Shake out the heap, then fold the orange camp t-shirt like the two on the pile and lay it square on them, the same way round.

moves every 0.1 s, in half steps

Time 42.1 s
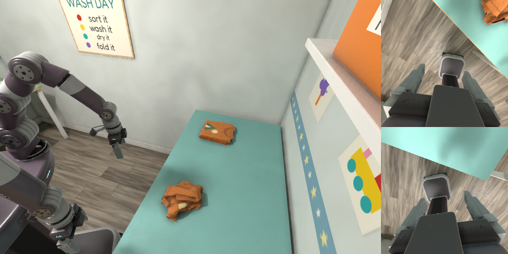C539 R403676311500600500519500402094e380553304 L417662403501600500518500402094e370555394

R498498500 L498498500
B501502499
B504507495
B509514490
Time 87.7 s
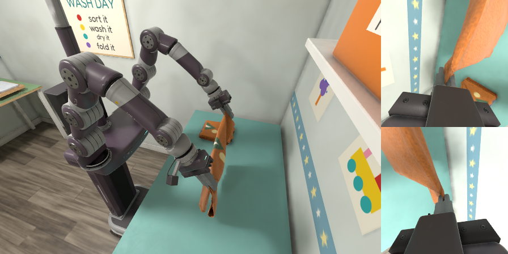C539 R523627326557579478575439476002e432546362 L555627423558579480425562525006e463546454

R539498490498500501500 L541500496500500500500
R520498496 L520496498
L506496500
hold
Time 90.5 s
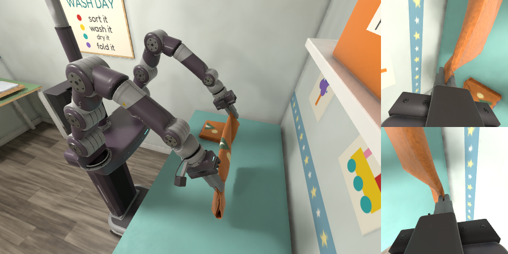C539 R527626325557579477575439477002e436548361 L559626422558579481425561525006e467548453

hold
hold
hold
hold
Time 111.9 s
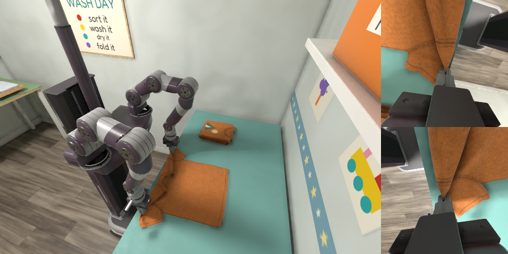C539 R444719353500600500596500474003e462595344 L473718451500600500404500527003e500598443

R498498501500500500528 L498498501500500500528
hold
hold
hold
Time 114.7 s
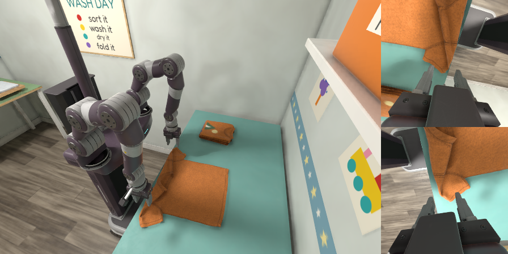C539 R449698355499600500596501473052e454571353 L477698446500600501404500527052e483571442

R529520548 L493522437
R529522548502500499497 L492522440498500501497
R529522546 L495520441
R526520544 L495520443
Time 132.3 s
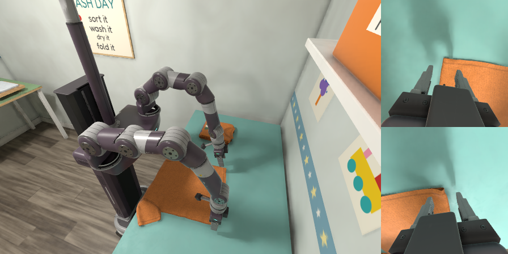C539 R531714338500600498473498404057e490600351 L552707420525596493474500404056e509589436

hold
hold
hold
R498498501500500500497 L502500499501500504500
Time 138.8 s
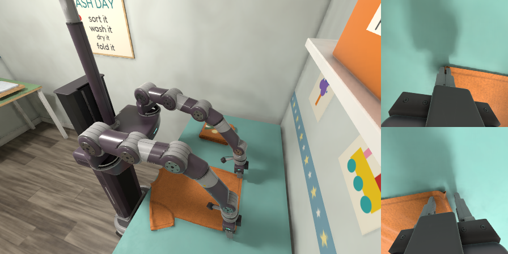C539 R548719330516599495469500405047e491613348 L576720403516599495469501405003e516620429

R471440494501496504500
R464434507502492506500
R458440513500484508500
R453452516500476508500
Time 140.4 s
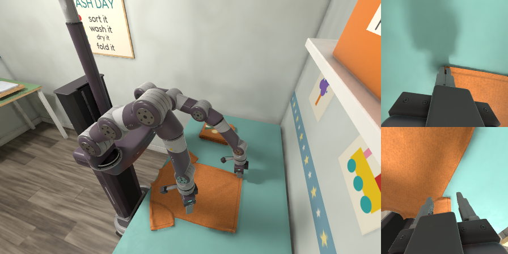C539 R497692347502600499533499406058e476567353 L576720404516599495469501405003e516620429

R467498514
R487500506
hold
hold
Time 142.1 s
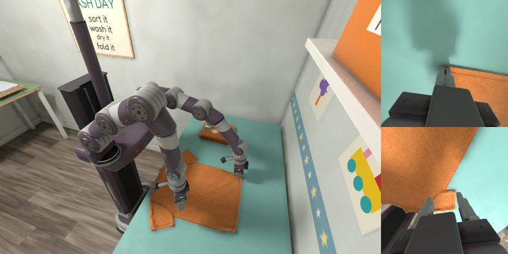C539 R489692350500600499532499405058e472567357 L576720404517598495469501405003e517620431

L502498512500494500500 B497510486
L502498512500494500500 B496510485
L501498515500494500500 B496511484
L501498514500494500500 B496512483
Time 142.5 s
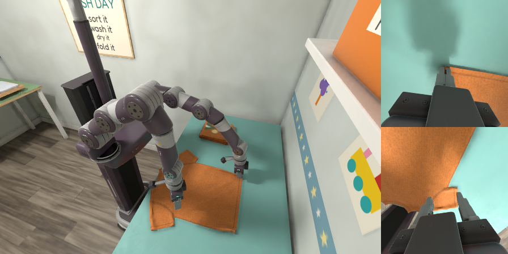C539 R486692351500600499528499404058e469567359 L576720403517599495469501405003e518620432

L502498516500494500500 B496513482
L503498516500492500500 B496513481
L503498516500492500500 B496513481
L503498516500492500500 B495514480
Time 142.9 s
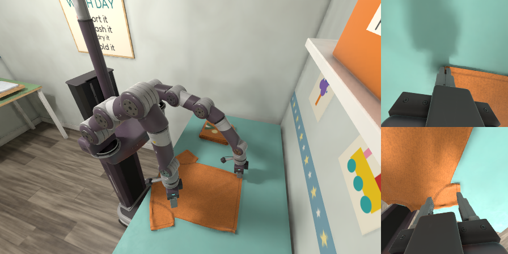C539 R482692353500600499522499403058e465567362 L576720403516599495469501405003e519619433

L504498518500492500500 B495515479
L503496519500492500500 B495515479
L504496521500492500500 B495515478
L506498520500490500500 B495515477
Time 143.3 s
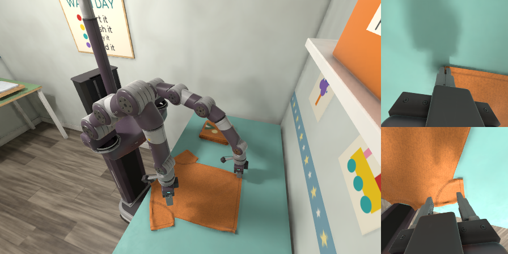C539 R478692356500600499516499401058e461567365 L576720404516599495468500405003e521618435

L503498519500490500500 B495516476
L504498519500490500500 B495517477
L505498520499492498500 B495517477
L504498521500490500500 B495517476
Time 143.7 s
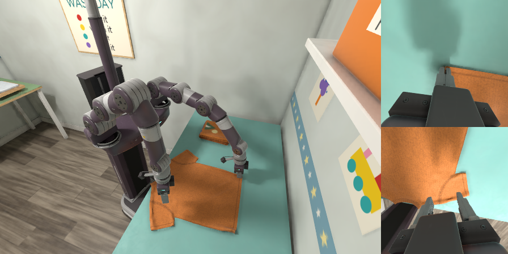C539 R473692359500600499510499400058e458567369 L576720404516599495468500405003e523617436

L504498521500490500500 B494517475
L503498519500490500500 B494517475
L504498519500490500500 B494517475
L505498521500490500500 B495517475
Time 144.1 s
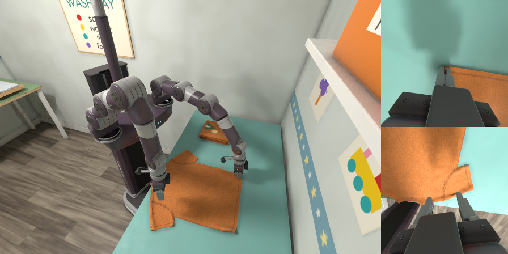C539 R469692362500600499502499400058e454567374 L576720403516599495469500405003e525616438

L506498521500490500500 B495517475
L506498521502490499500 B495518475
L504498520502490499500 B494518475
L502498521500490500500 B494517475
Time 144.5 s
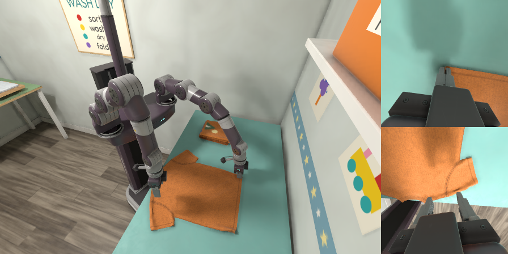C539 R465692366500600499495499400058e450567379 L576720403516599495469501405003e527615439

L503496521500492500500 B494517476
L505498520500492500500 B495517476
L505498520500490500500 B495517476
L505498520500490500500 B495516477
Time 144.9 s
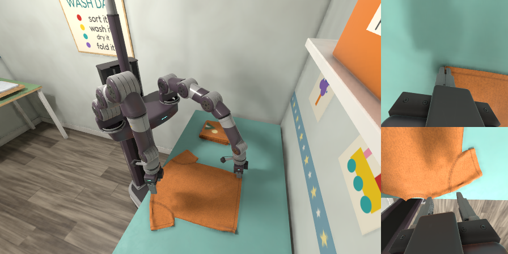C539 R461692370500600499488499401058e447567384 L576720403516599495468500405003e530614440

L504498518500492500500 B495516478
L505498518500492500500 B495515478
L504498520500492500500 B495515478
L502498518500490500500 B495515478
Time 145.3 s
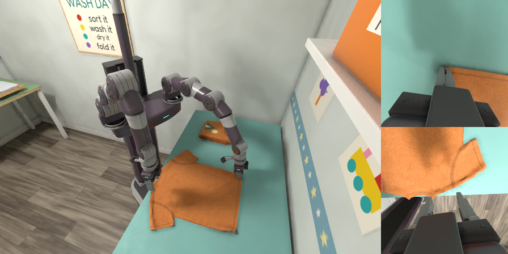C539 R458692374500600499482499402058e445567388 L576720403516599495468500405003e532613441

L504498517500492500500 B495514479
L504498517500492500500 B495514480
L503496515501492498500 B496513481
L503496515501492498500 B496513482
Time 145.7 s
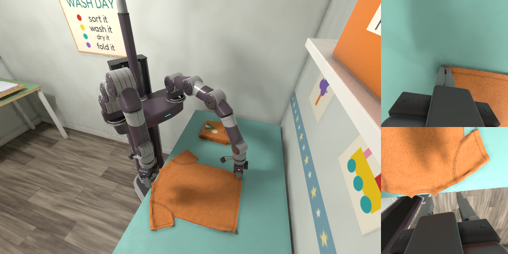C539 R454692378500600499476499403058e443567393 L575720403516599495468500405003e534612441

L503498515500494500500 B496512483
L502498514500494500500 B496512483
L502498514500494500500 B496511484
L502498511500494500500 B497510485
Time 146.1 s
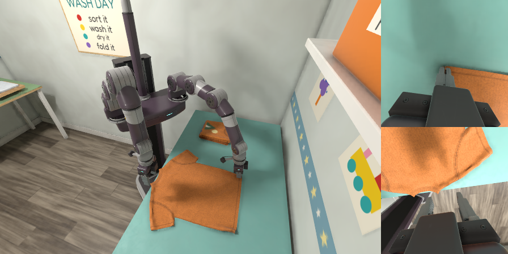C539 R452692381500600499471499404058e442567397 L575720403516599495468501405003e536611441

L502498511500494500500 B497509486
L502498511 B497509487
L501498510500496500500 B497508489
L501498510498496499500 B498507490
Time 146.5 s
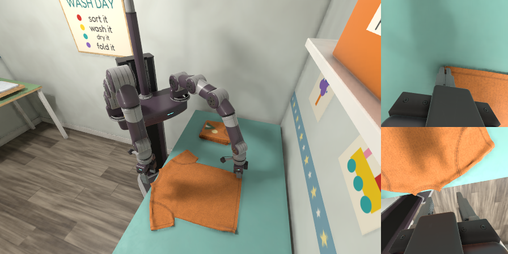C539 R451692383500600499468499405058e441567400 L575720403516599495467501405003e537610441

L502498508500496500500 B498507491
L500498507500496500500 B498506491
L500498507 B498505493
L500498507500498500500 B498504494
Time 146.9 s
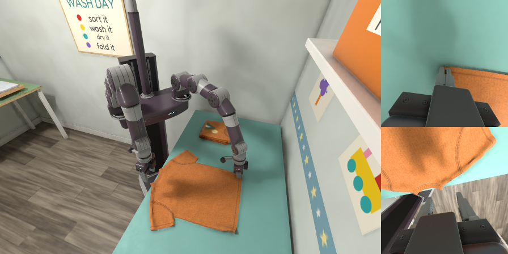C539 R450692385500600499465499406058e440567402 L575720403516599495468500405003e538609441

B499503495
L500498504500498500500 B499502496
B500502498
hold
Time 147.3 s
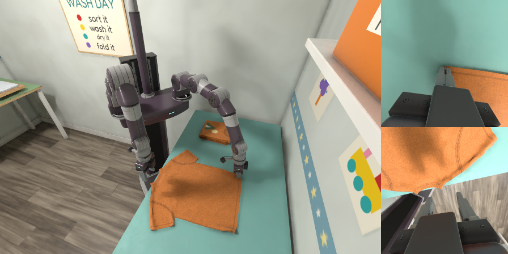C539 R449692386500600499464499407058e440567403 L575720403516599495468500405003e538609441

hold
hold
hold
R509500512
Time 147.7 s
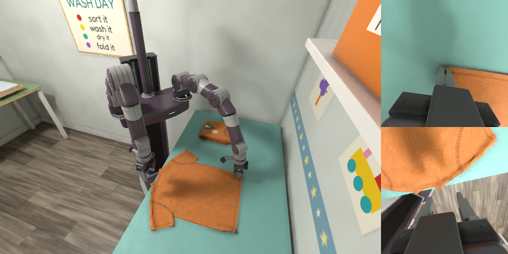C539 R449692386500600499464499407058e440567403 L575720403516599495468500405003e538609441

R521502527
R536504542500498500500
R546504553
R552508561500498500500
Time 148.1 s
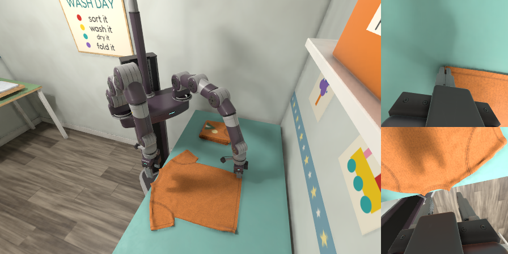C539 R456693394500600499465499406058e446567407 L575720403516599495468500405003e538609441

R552510566
R553512568501496498500
R552514570501496498497
R551516572
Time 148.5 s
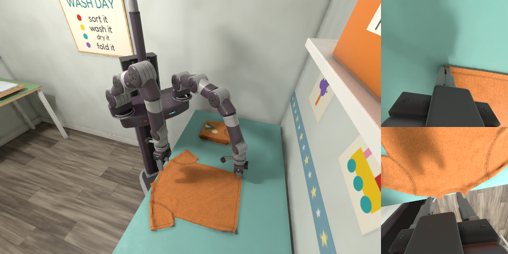C539 R468695407500600499467499406056e457569416 L575720403516599495468500405003e538609441

R549518571
R546518571500498500500
R544518570501496498500
R543520572
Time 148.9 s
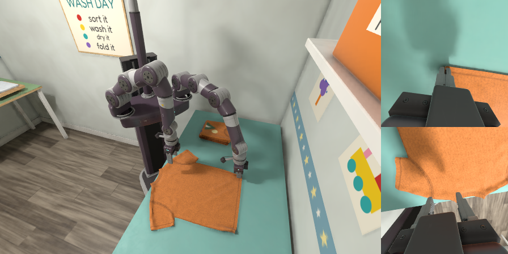C539 R478699421500600499468499405055e467572427 L576720403516599495468500405003e538609441

R541522573501498498497
R541522573500498500500
R540522575
R538524574
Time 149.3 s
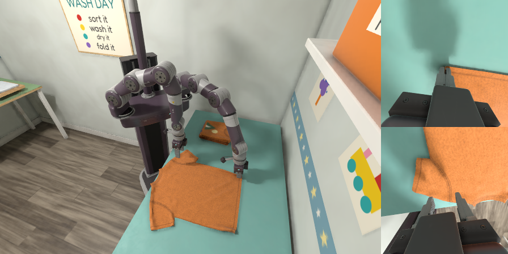C539 R487704436500600500469499405052e475577439 L576720403516599495468500405003e538609441

R536528572
R534528569
R530526564
R522522553
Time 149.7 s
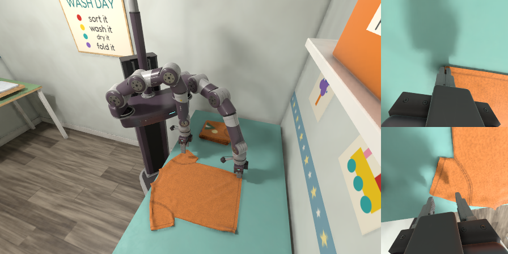C539 R495709449499600499469499405052e480583451 L576720403516599495468500405003e538609441

R514516539
R506508522
R500502507
hold
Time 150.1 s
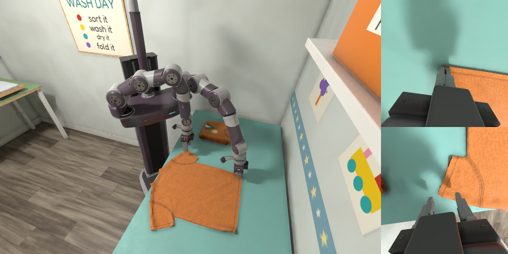C539 R497712455500600499469499405052e481586455 L576720403516599495468500405003e538609441

hold
hold
R498504503
R500512504
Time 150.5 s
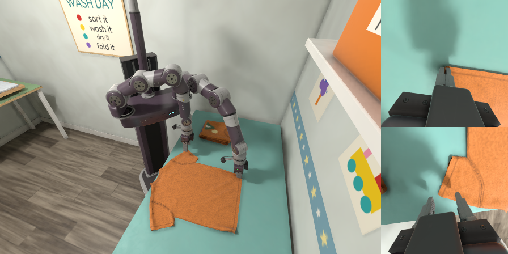C539 R497712455500600500469500405052e481586455 L576720403516599495468500405003e538609441

R501520505
R500526507501500498500
R500526507
R500526507
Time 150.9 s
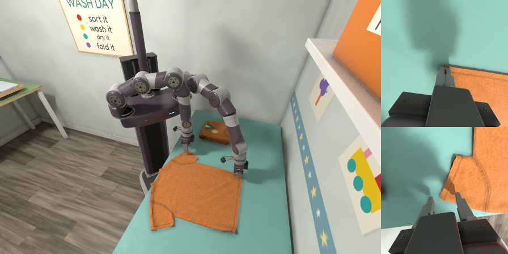C539 R497717456500600500469500405052e483591456 L576720403516599495468500405003e538609441

R501522505
R500516504
R500506504
hold
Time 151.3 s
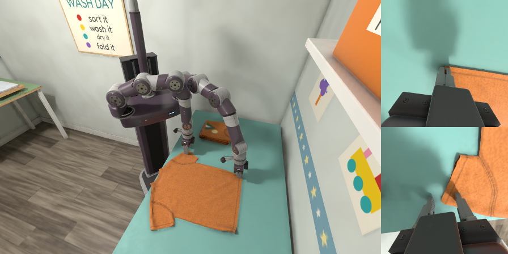C539 R498721457500600500469500405052e484595457 L576720403516599495468500405003e538609441

hold
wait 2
R498500499
R498502499
R499504502
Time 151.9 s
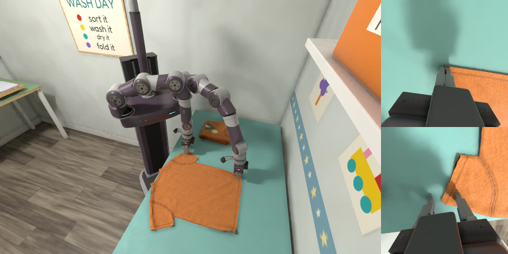C539 R498721457500600500469500405052e484595457 L576720403516599495468500405003e538609441

hold
R497502501
R497502501500500500489
R497502498
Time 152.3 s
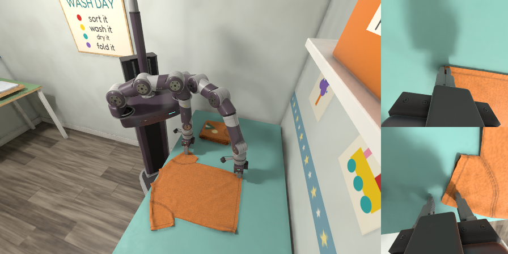C539 R498722457500600500469500405052e484595457 L576720403516599495468500405003e538609441

R496502495502500501488
R495502492
R495502492501500498490
R495502492
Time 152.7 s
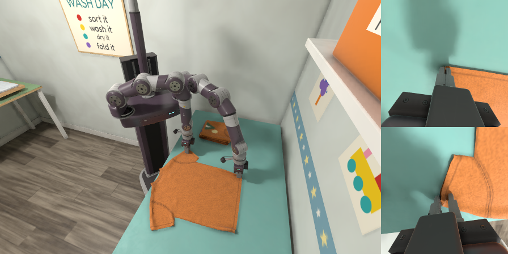C539 R498722455500600500469500405020e484595456 L576720403516599495468500405003e538610441

R494502494500500500490
R494502494
R494502494500500500495
R495502492500500500495
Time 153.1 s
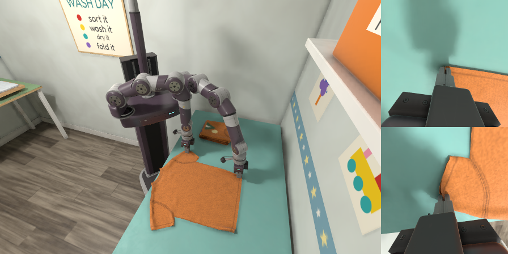C539 R497722454501600500469501405004e484595454 L576720403516599495468500405003e538609441

R493502491
hold
hold
R496504500
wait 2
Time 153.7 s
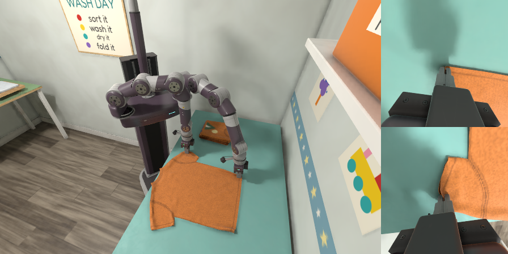C539 R497722453500600500469501405004e484595454 L575720403516599495468500405003e538609441

R494488499 L498492499
R493472496 L498486499
R494454490 L497480498499498497500
R492442486499502502500 L496478495498498496500
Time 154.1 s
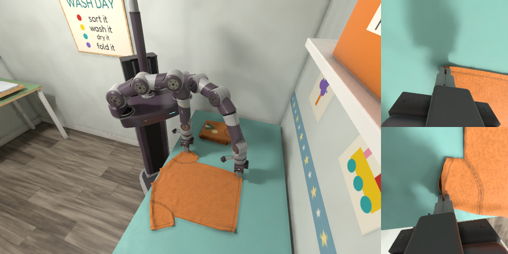C539 R496717452500600500469501405004e482590453 L576718403517598495468500405003e538608441

R490436478 L495476492498498496500
R487438471 L494474490
R485440459 L493476484500500496500
R481442449 L492476482
